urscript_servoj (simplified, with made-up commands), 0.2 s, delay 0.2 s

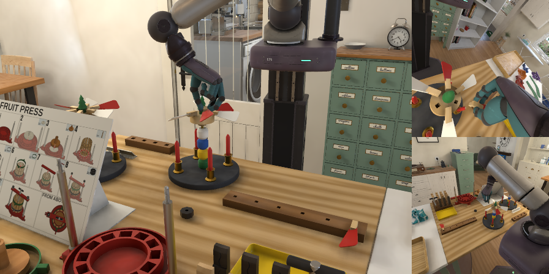R joints -4 63 -51 80 -118 -94 15, 504 -142 238, 2 -5 -100, -28 96 -6, 9, tips 15 33 124, 25 55 126, 6 59 124, -10 42 56, -22 41 51. Torso joints 840. Base. Camera 1442 183 537, -88 -31 -36, -32 95 -3
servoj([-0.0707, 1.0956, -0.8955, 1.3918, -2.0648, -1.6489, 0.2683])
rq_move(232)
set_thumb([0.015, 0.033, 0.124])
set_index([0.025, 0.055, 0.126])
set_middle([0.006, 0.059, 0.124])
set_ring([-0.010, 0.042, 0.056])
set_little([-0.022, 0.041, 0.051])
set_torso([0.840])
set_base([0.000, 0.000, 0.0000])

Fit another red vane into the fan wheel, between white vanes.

servoj([-0.0381, 1.0890, -0.9148, 1.4343, -2.1209, -1.6559, 0.1630])
rq_move(255)
set_thumb([0.017, 0.047, 0.119])
set_index([0.022, 0.045, 0.122])
set_middle([0.006, 0.054, 0.122])
set_ring([-0.011, 0.042, 0.056])
set_little([-0.022, 0.042, 0.051])
set_base([0.000, 0.000, 0.0001])
